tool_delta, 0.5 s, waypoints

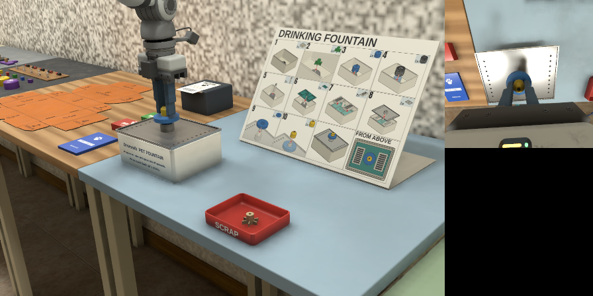R -144 312 1050, -1 100 0, 72 0 -69, 23. Camera 444, -2 37 93, 100 6 0

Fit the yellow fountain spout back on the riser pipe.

R500500518500500500477
